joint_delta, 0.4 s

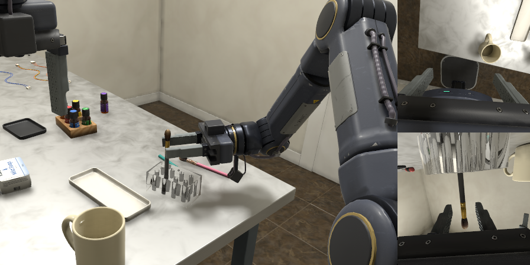R joints 45 42 -4 92 74 83 33, 507 -360 937, 64 77 -7, -77 64 0, 42. L joints -38 34 3 67 -17 92 42, 446 -19 1123, 0 0 -100, 0 -100 0, 110. Torso joints 483. Camera 64 159 1294, 53 -74 -43, -79 -61 7

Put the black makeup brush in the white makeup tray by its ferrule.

R500500500501501499500460
